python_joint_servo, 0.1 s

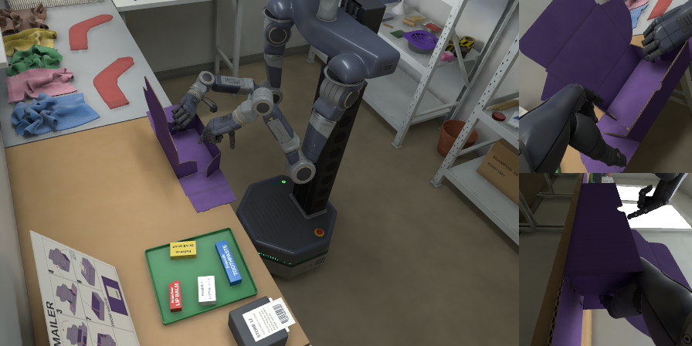R joints 28 2 -18 101 68 -55 -119, 538 -131 45, 86 9 -50, 11 93 36, 0, tips 16 48 120, 23 59 121, 6 45 75, -10 40 66, -21 39 60. L joints 13 28 -28 122 17 -101 1, 454 94 123, 13 -2 -99, -89 44 -12, 67, tips 15 9 124, 15 -102 125, 6 -43 74, -10 -40 66, -21 -39 59. Torso joints 533. Base. Camera 884 1059 1087, -38 -59 -72, -89 45 10
right.servo_j([0.485, 0.038, -0.310, 1.761, 1.185, -0.954, -2.078])
right.gripper.move(0.000)
right.move_thumb(0.016, 0.048, 0.120)
right.move_index(0.023, 0.059, 0.121)
right.move_middle(0.006, 0.045, 0.075)
right.move_ring(-0.010, 0.040, 0.066)
right.move_little(-0.021, 0.039, 0.060)
left.servo_j([0.230, 0.490, -0.493, 2.125, 0.301, -1.758, 0.014])
left.gripper.move(0.067)
left.move_thumb(0.015, 0.009, 0.124)
left.move_index(0.015, -0.102, 0.125)
left.move_middle(0.006, -0.043, 0.074)
left.move_ring(-0.010, -0.040, 0.066)
left.move_little(-0.021, -0.039, 0.059)
torso.move(0.533)
base.move(0.000, 0.000, 0.000)

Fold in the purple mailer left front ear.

right.servo_j([0.487, 0.030, -0.309, 1.743, 1.209, -0.945, -2.124])
right.move_thumb(0.020, 0.065, 0.111)
right.move_index(0.020, 0.042, 0.113)
right.move_middle(0.007, 0.044, 0.075)
right.move_little(-0.022, 0.040, 0.059)
left.servo_j([0.135, 0.454, -0.536, 2.173, 0.014, -1.801, 0.307])
left.move_middle(0.006, -0.044, 0.074)
left.move_ring(-0.010, -0.040, 0.065)
